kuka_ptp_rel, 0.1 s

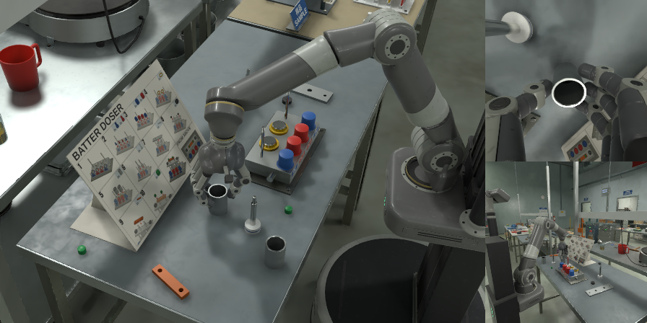R joints -13 25 13 91 -27 74 -13, 595 229 885, 4 1 -100, 93 35 4, 44, tips 0 -31 175, 30 25 177, 0 36 179, -30 25 177. Torso joints 574. Base. Camera 352 1274 2017, 13 -71 -69, -98 -20 3

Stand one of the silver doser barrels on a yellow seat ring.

GRIP(28.9)
SET_middle({middle_x 0.0, middle_y -1.2, middle_z 0.2})
